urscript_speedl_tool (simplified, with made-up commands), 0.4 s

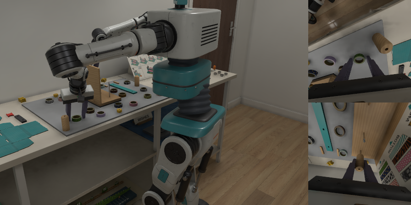R -355 447 1489, -30 91 28, -70 -1 -71, 29. L -347 533 1124, -22 91 36, -86 0 -51, 56. Base. Camera 1359, 1 38 93, 100 -2 0

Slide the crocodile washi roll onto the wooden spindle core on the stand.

right: speedl(in_tool([0.044, 0.000, 0.095, 0.00, 0.00, 0.00]), a=5)
right: rq_move(255)
left: speedl(in_tool([-0.001, 0.000, 0.002, 0.00, 0.00, 0.00]), a=5)
left: rq_move(179)
set_base([0.000, 0.000, 0.000])
